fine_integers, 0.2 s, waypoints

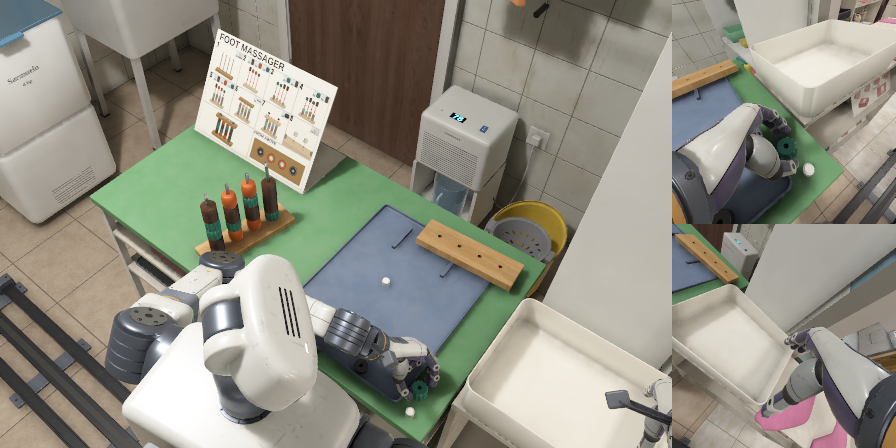R 354 -518 272, 0 0 -100, 100 0 0, 96, tips 15 -12 123, 21 106 124, 4 106 125, -13 107 122, -28 104 102. L 360 -161 35, -23 -44 -87, -89 46 0, 41, tips 15 -18 124, 24 -74 125, 6 -75 125, -10 -41 66, -21 -39 59. Base. Camera -203 -269 1186, 57 31 -76, 48 -88 0
35432,-51787,27196,22210,22217,3,9600,1493,-1202,12307,2112,10563,12425,394,10632,12533,-1255,10667,12163,-2813,10435,10223,35999,-16070,3548,13911,-22795,3713,4124,1482,-1829,12428,2378,-7436,12515,577,-7470,12513,-988,-4060,6631,-2125,-3866,5948,0,0,0

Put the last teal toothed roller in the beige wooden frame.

35434,-51792,27194,22206,22221,-1,9600,1492,-1200,12307,2112,10562,12425,393,10631,12533,-1256,10666,12164,-2814,10435,10224,35999,-15952,2659,13920,-22793,3725,2989,1489,-2433,12430,2378,-6846,12515,626,-6741,12516,-993,-4081,6583,-2057,-3880,5912,-2,-30,2
